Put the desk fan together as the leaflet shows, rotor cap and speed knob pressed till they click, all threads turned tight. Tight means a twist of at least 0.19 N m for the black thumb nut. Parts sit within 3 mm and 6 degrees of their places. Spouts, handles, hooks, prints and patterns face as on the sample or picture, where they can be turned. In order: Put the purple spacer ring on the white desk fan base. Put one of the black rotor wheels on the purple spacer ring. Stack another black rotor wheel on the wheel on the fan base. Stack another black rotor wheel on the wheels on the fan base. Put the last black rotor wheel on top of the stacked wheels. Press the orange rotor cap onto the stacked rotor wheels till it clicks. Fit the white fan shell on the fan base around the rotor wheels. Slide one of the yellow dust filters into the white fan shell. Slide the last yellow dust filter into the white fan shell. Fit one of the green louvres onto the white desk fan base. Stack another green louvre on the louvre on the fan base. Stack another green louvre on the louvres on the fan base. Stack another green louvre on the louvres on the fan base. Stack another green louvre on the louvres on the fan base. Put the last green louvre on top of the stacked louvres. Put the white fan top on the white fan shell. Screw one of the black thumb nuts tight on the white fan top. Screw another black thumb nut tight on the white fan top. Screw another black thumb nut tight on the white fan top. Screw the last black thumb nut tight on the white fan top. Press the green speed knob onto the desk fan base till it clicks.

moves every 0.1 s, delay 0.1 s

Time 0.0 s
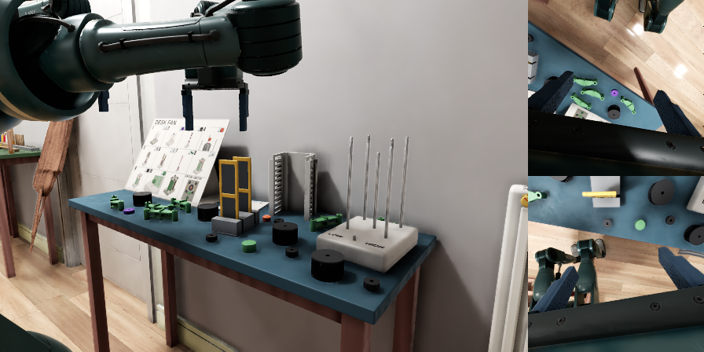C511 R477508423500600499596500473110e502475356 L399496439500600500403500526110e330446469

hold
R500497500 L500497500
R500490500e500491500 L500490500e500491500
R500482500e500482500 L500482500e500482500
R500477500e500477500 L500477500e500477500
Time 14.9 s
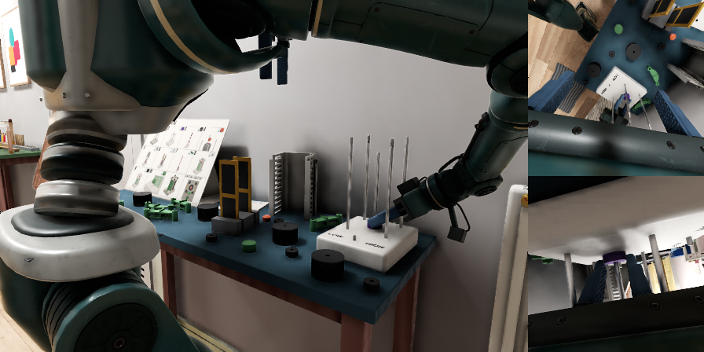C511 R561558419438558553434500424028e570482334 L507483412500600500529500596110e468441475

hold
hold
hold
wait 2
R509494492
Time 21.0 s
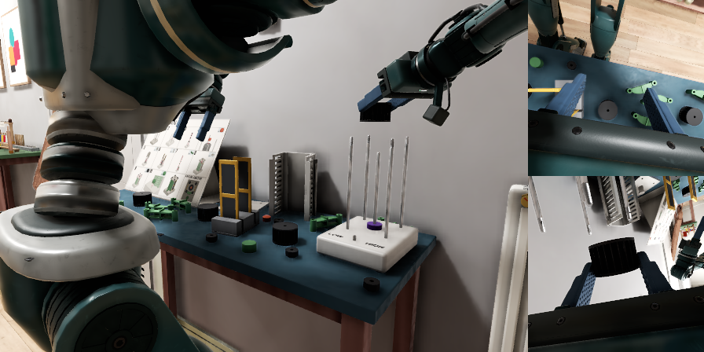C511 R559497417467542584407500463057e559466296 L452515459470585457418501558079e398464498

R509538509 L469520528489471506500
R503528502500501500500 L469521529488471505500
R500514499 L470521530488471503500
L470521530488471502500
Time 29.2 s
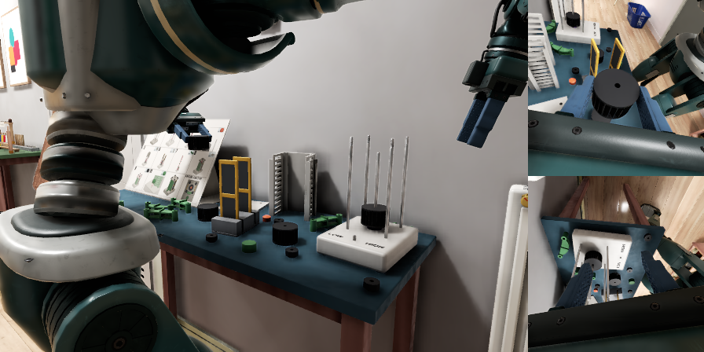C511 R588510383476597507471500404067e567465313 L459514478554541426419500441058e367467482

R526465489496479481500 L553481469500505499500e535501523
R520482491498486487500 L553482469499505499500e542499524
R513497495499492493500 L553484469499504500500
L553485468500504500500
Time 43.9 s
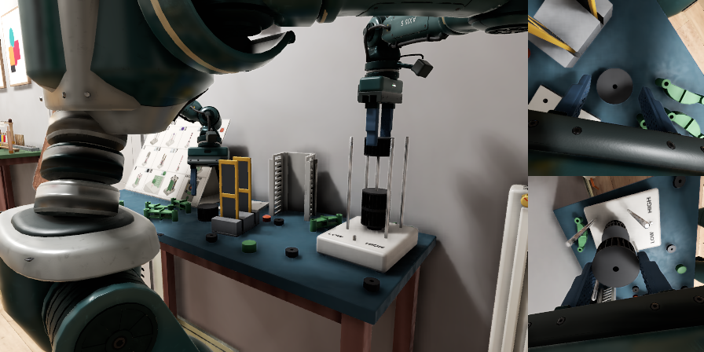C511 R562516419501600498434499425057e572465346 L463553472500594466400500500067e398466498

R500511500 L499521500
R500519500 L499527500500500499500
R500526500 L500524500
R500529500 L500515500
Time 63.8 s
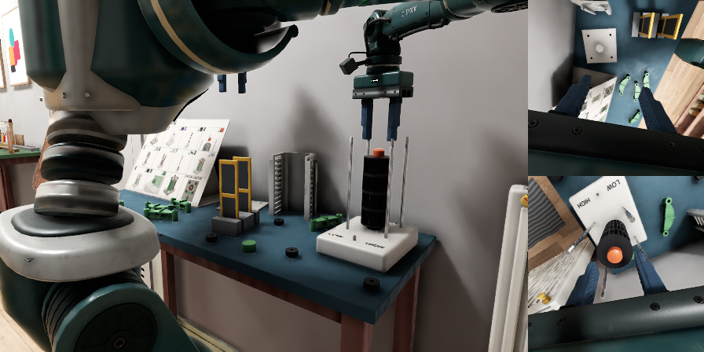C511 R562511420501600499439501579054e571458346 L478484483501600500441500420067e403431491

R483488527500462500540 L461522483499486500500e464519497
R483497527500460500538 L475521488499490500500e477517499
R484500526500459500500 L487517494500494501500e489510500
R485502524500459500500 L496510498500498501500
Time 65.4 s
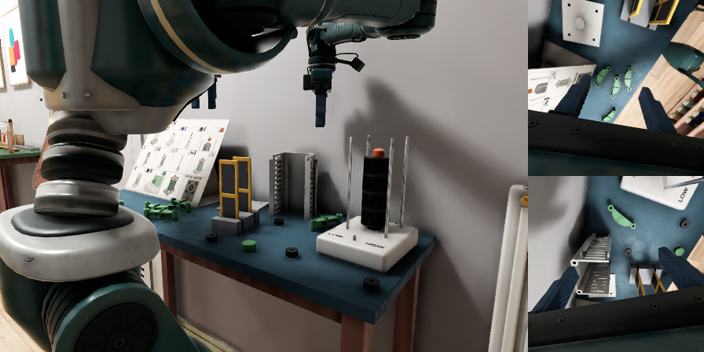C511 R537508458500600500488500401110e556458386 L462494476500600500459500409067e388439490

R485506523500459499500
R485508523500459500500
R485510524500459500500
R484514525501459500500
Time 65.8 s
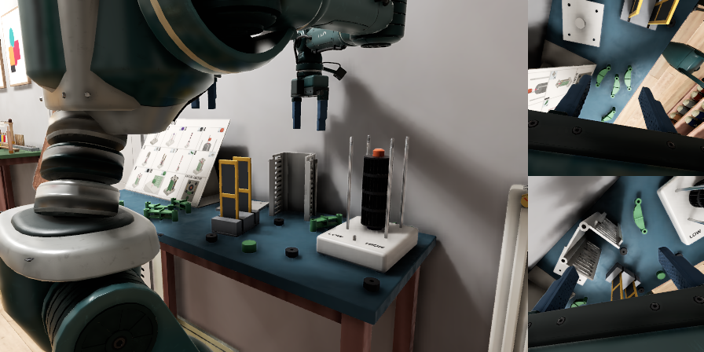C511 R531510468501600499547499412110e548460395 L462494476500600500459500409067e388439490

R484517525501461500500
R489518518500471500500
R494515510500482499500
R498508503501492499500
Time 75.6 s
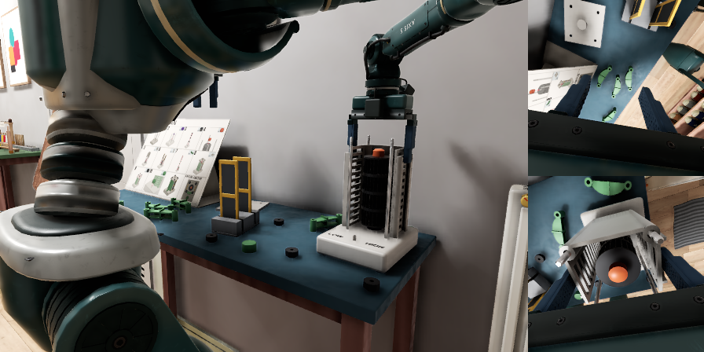C511 R563522420500600499574499433107e571456347 L464492477501600500459500409067e389439490

R491452503 L536474516
R473462508e495479510 L541474518e538477498
R455478513500501500500e493483521 L541479518e538481497
R446491516499505501500e492488528 L530492514e528490499
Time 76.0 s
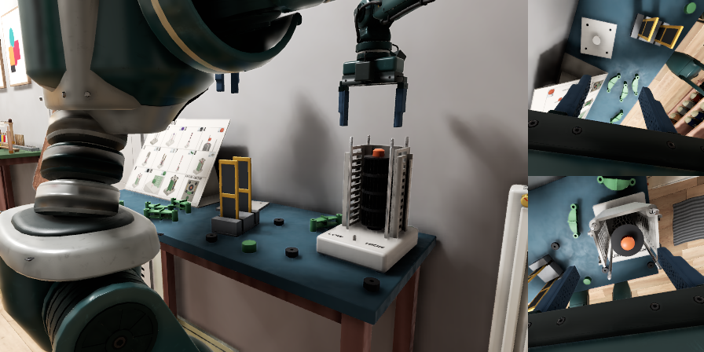C511 R555505422500600499574499433107e570448348 L479482484500600500459500409067e402430490

R443498517499510502500e491491533 L518503508
R444502516498518503500 L507506504
R445503514497526503500 L502503501
R448505514497531504500
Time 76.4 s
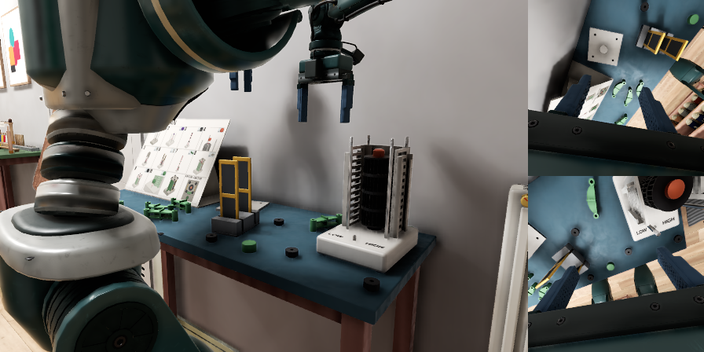C511 R531504429498600497559499420107e566443361 L486482487500600500458500409067e411427490

R450505514498533505500
R452506514499535506500
R452507514500535506500e485495524
R452508514500534506500e483494524
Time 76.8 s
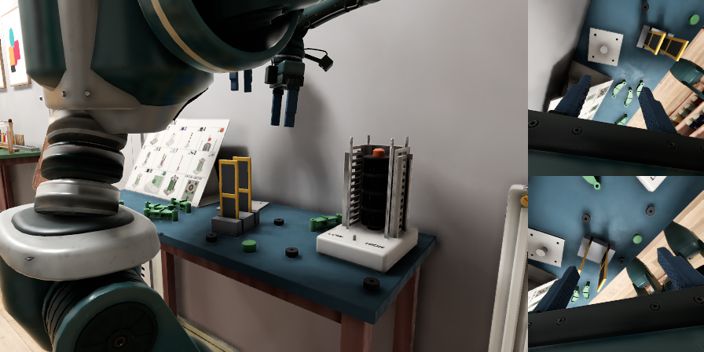C511 R510507435490599498514499401107e559442375 L486482487501600500459500409067e411427490

R451510515500534506500
R452515516501532505500
R455519515502528504500
R468519510502519503500
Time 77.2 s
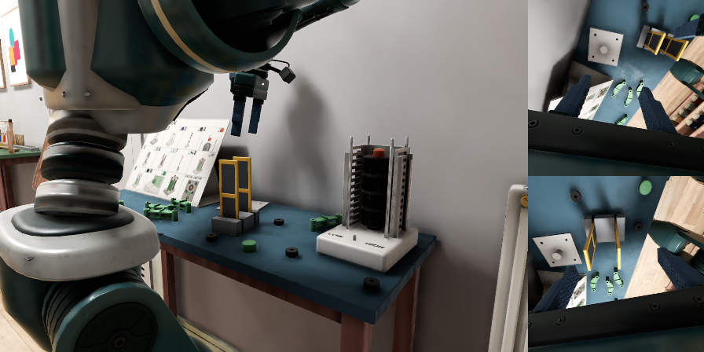C511 R489512442483598505467500405107e551440386 L486482487501600500459500409067e411427490

R482516505501511502500
R494509502500505501500
hold
R500500500
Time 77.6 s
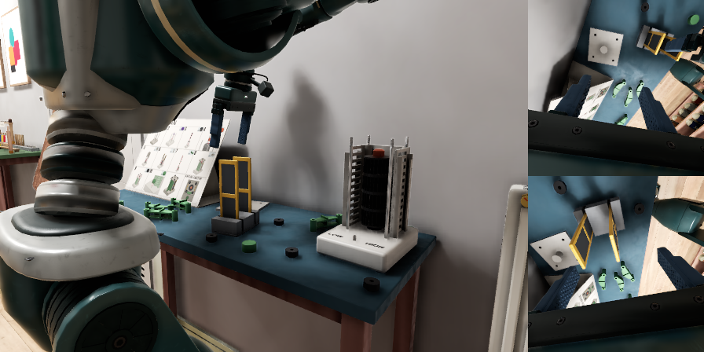C511 R482518444482598509454500411107e546441392 L486482487501600500459500409067e411427490

hold
R500501500501500500460
R501502500501500500460
R501503500500500500460
R500503500500500500460
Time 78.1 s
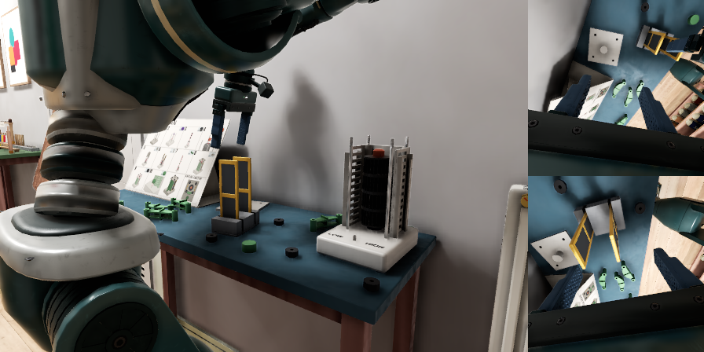C511 R482518444482598510454501411094e546441392 L486482487501600500459500409067e411427490

R499503500500500500460
R500503500500500500460
R500503500500500500460
R500503500
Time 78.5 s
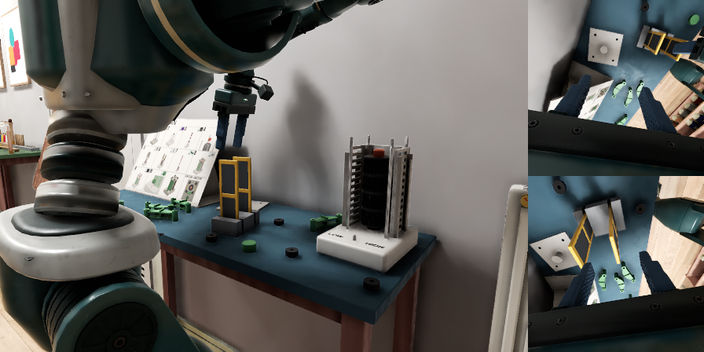C511 R482519444482598510454500411058e546442392 L486482487501600500459500409067e411427490

R500504500
R500504500
R500505500
R500512500
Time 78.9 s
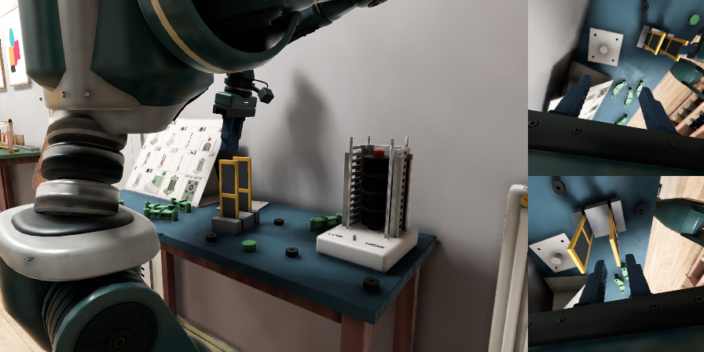C511 R482521444482598510454501411027e546443393 L486482487501600500459500409067e411427490

R500519500
R500518500
R500512500
R500506500
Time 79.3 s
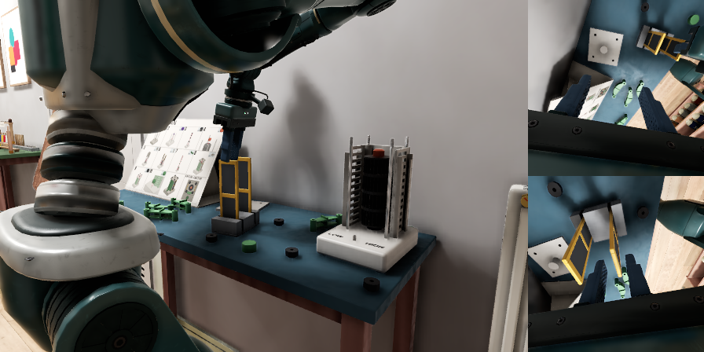C511 R482527444482598510454500411027e546446394 L486482487501600500459500409067e411427490

hold
hold
hold
R500499500500500500473
hold
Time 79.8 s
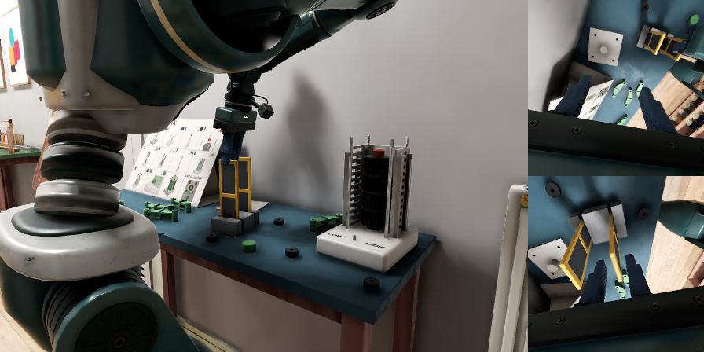C511 R482529444482598510454501411027e546447394 L486482487501600500459500409067e411427490

hold
hold
hold
hold
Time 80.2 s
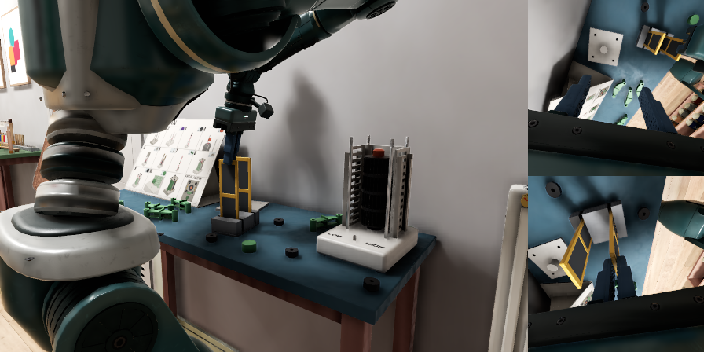C511 R482529444482598510454501411005e546447394 L486482487501600500459500409067e411427490

hold
hold
R500487500
R502472500500501500500
R512459498500508500500
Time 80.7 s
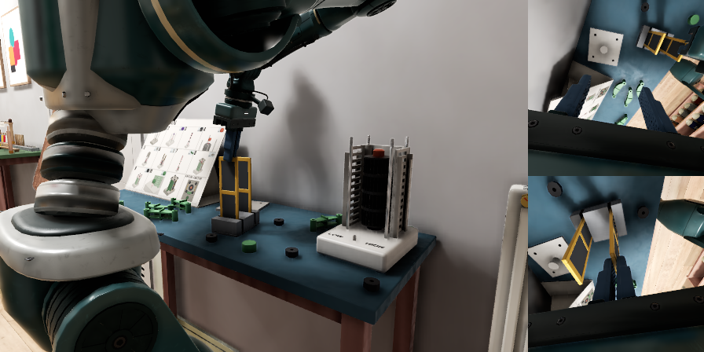C511 R482525444482598510453501412004e546446394 L486482487501600500459500409067e411427490

R524453495500516500500e512470472
R536456492500524500500e515469464
R542463491500531500500e516473460
R545469491500535501500e513477461
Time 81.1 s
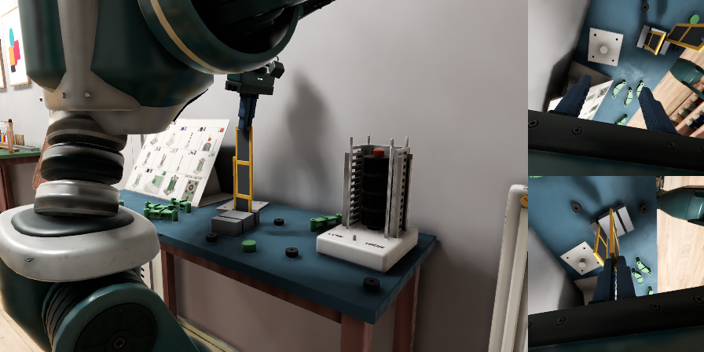C511 R494506442485598515431501428004e551435383 L486482487501600500459500409067e411428490

R545472491500536500500
R545473490499537500500
R544474490499539500500
R544474490499539500500
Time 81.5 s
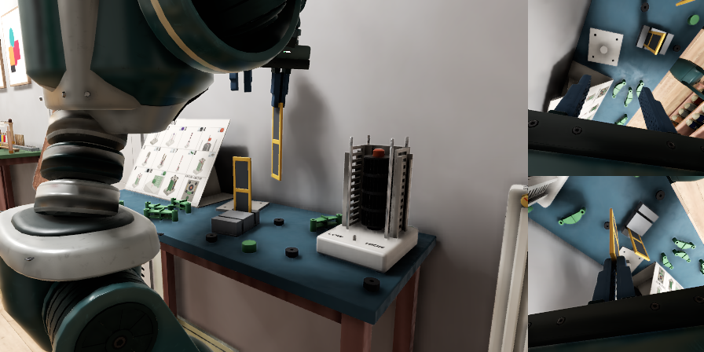C511 R513494438494598520403500474004e556426366 L486482487501600500459500409067e411427490

R545474490500538500500
R547474489500538500500e497485473
R548474488500537500500e495486476
R550473488499534499500
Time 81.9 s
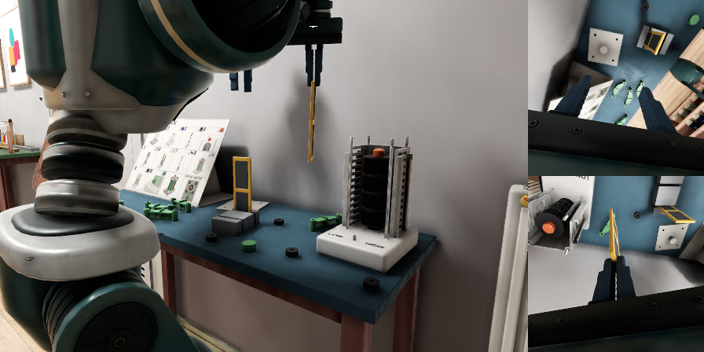C511 R533483433506598520405499531004e556419354 L486482487501600500459500409067e411427490

R549474488499530499500
R539479490500521500500
R525487494500512500500
R512493497
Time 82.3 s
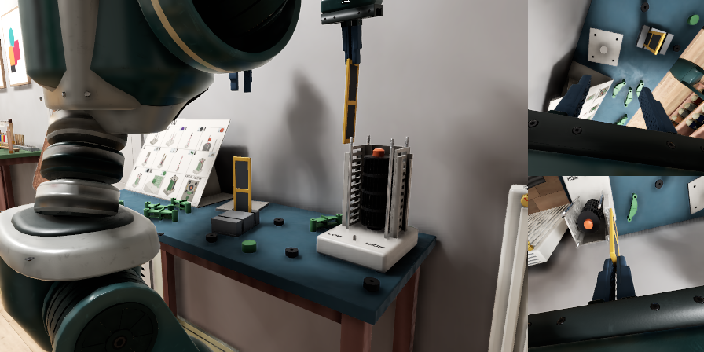C511 R551473428513598516423499564004e555417346 L486482487501600500459500409067e411427490

hold
R500500500500500500500
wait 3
R499501501
hold
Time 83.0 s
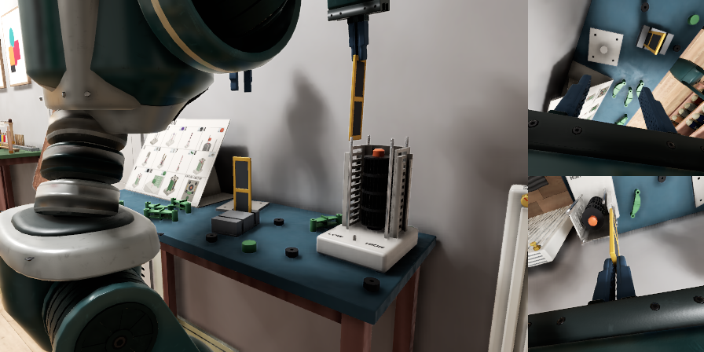C511 R553472428513598515425500566004e555416345 L486482487501600500459500409067e411427490

hold
hold
R500501500
R500503500499501499500
R499505500
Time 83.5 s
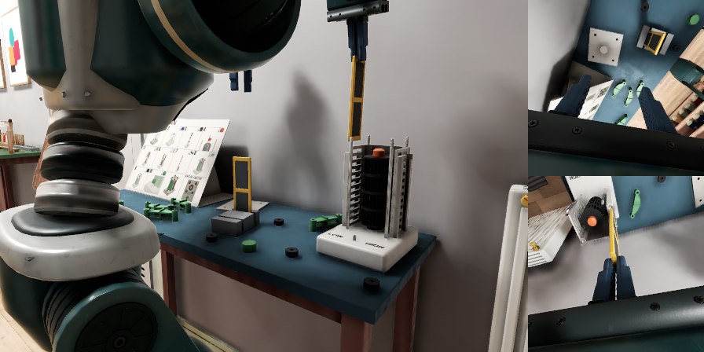C511 R553473428514598515425500566004e555417345 L486482487501600500459500409067e411427490

R499506500499500499500
R500506500
R500506500
R500505500
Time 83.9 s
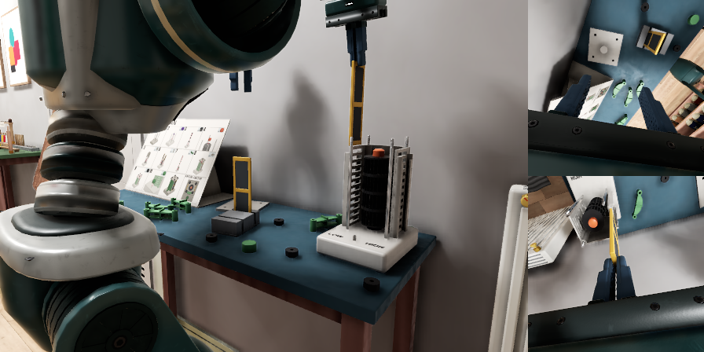C511 R552475428515598514425502566004e555417346 L486482487501600500459500409067e411427490

R500505500
R500506500
R500506500
R500506500
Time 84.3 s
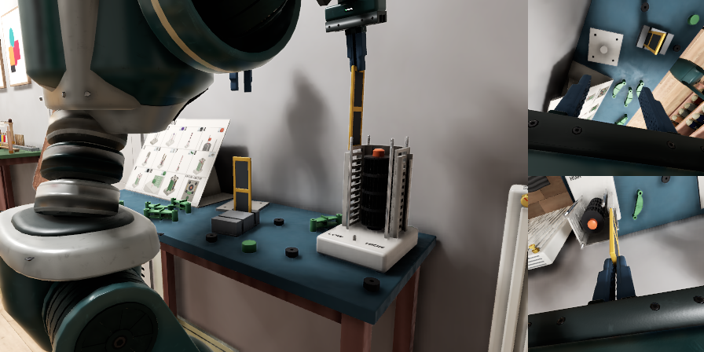C511 R552478428515598514425502566004e556417346 L486482487501600500459500409067e411427490

R500506500
R500506500
R500505500
R500505500
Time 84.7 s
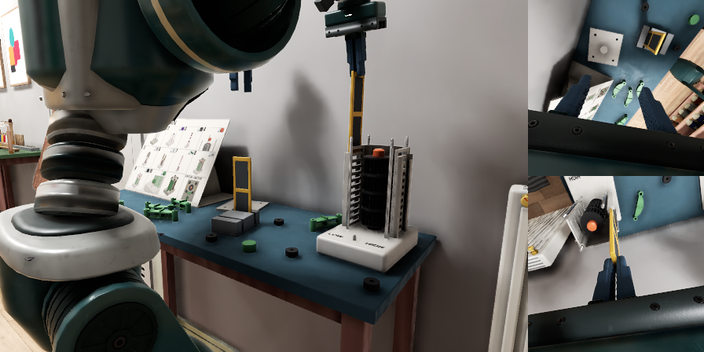C511 R552480428515598514425502566004e556418347 L486482487501600500459500409067e411427490

R500505500
hold
hold
hold
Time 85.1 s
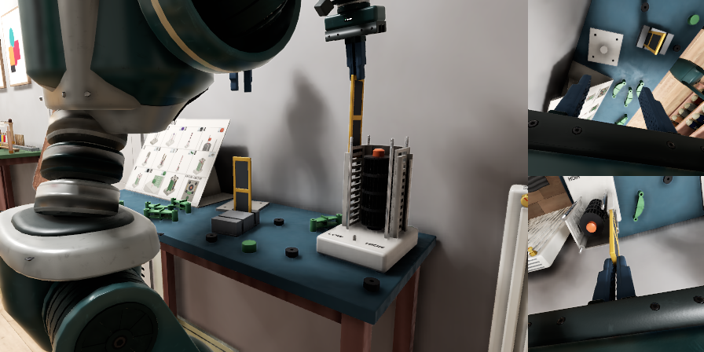C511 R552482428515598514425502566004e557419347 L486482487501600500459500409067e411427490

hold
hold
R501499499
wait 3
R500504500
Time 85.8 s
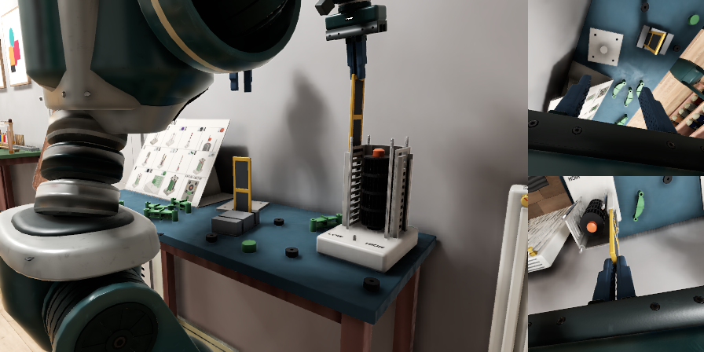C511 R553482428515598514425501566004e557419346 L486482487501600500459500409067e411427490

R500513500
R501524500
R501534500
R500538500
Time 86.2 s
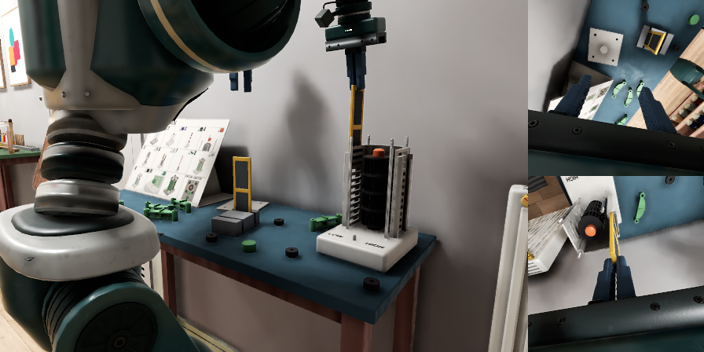C511 R553489428514598514425501566004e558421347 L486482487501600500459500409067e411427490

R500540500
R500540500
R500540499
R500535500
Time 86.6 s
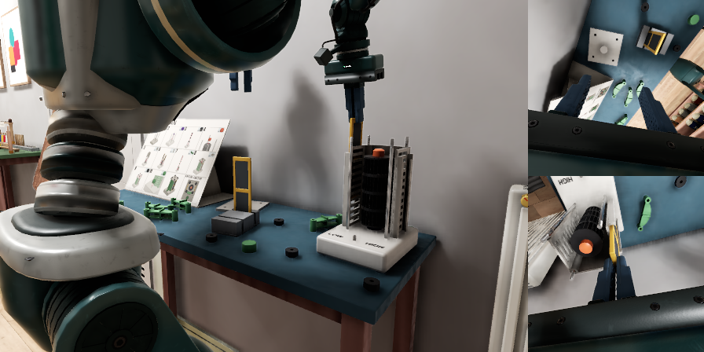C511 R553506428515598514425502566004e561427351 L486482487501600500459500409067e411427490

R500525500
R500513500
R500505500
hold
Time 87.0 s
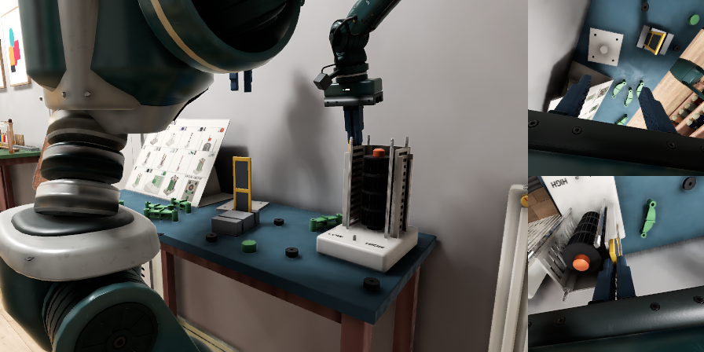C511 R552515428515598514425502566004e563431354 L486482487501600500459500409067e411427490

hold
R500500500500500500510
hold
hold
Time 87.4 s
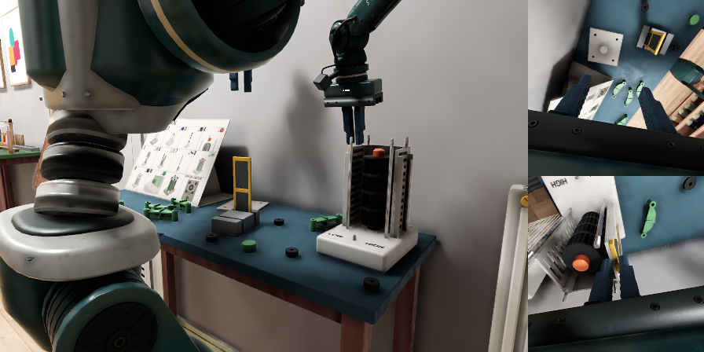C511 R552516428515598514425502566014e563431354 L486482487501600500459500409067e411427490

hold
hold
hold
hold
R500487500 L492510498500495501540
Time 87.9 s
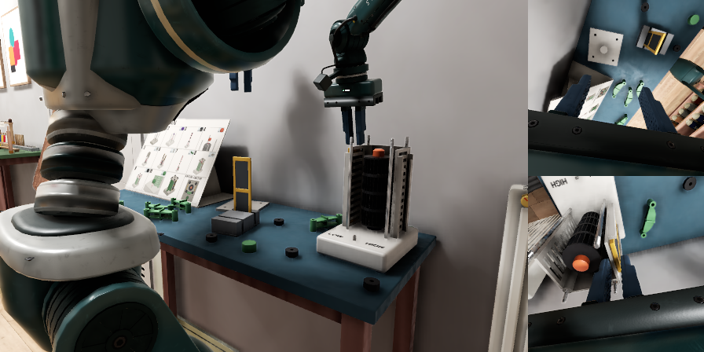C511 R552516428515598514425502566014e563431354 L486482487501600500459500409067e411427490

R497475501500498500500 L482521496501490502540
R483471508500488500500 L471532493501483503540
R468475516500478500500 L465540491501476505534
R459484521500470500500 L463543491501470506500e479524507
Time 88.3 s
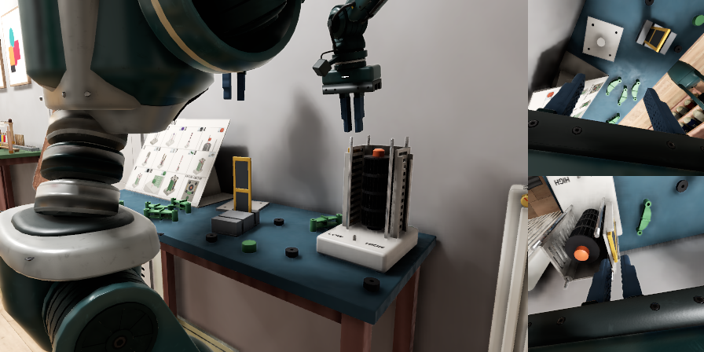C511 R550507429514598515421502561014e562429353 L479490485498600501472500404085e406430491

R457495522500467500500e493499523 L464541491500468507500e480532509
R457501521500464500500e494503525 L465541490499466507500e480531507
R458503520500463500500e495507525 L466540490498465507500e480530504
R460505519500463501500e496511525 L467539490497465507500e478533502
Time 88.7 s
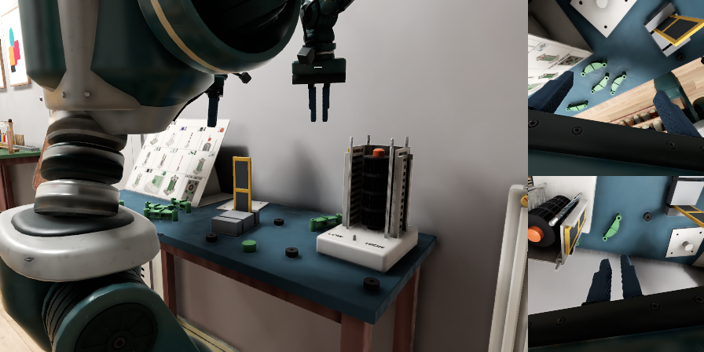C511 R532503438506598520401502517014e559428362 L464508481488599497518500402110e397442494

R461505518500463501500 L468539490497464507500e475533499
R461506518500463500500 L468539490496464507500e473531495
R461507518500463500500 L469540489495465506500e469529491
R460509518500464501500 L469541489494467504500e467527487
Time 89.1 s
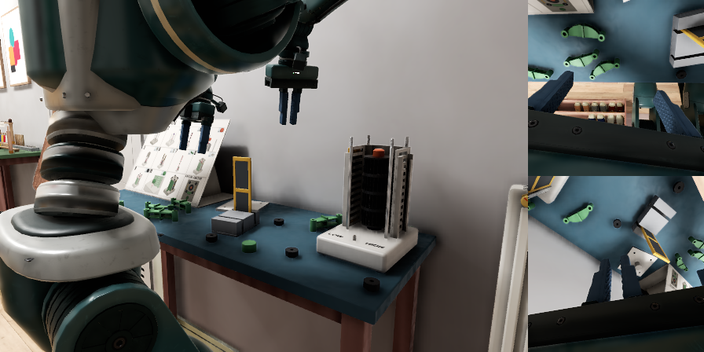C511 R515506446494598519407501463014e556433374 L450526477482597484566500425110e386456494

R459511518500464501500 L469543489494468504500e467522484
R458516518501466500500 L470546489494469503500e471517482
R461521517501470500500 L473546490495474502500e477512484
R473521512500478500500 L481536494497482501500e487507490
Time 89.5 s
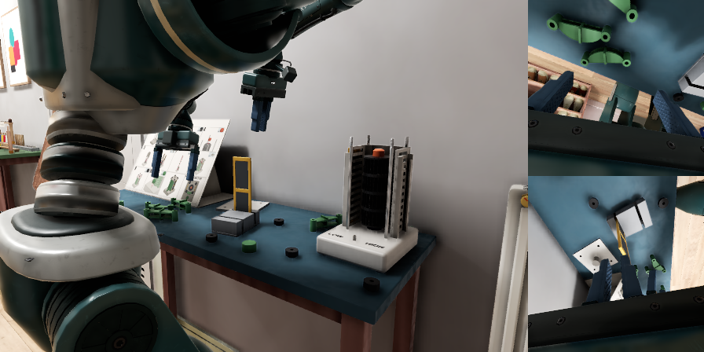C511 R497511454485598513438501421014e549441388 L436545472488594468593499464110e373465487

R486517507500487500500 L489524497498490501500e496503496
R496510502500494500500 L496512499499496500500e500502499
L499504499500499500500e500501499
R500500500 Le500500499
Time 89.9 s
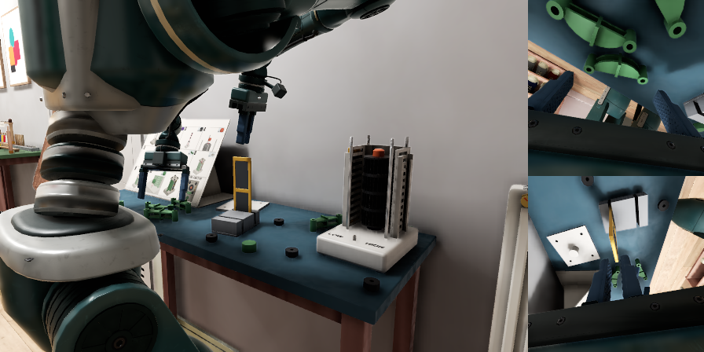C511 R489518457482598509458500409014e544447395 L430556470493593463598500482110e370467484

hold
hold
R500513502500502501512
R500525503500503501500
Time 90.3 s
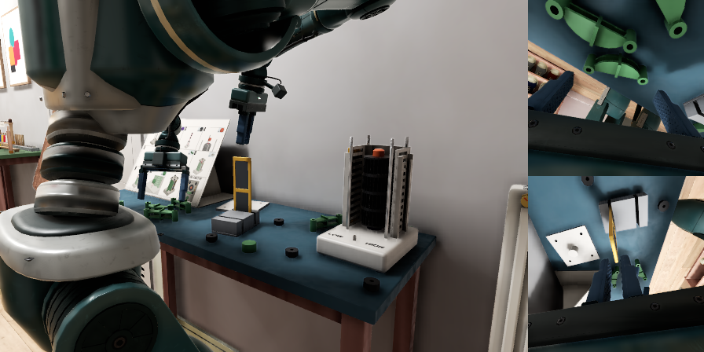C511 R489518457482598509458500409014e544447395 L430557470493593464598500482110e369468484

R500527502
R500520501
R500511500
hold
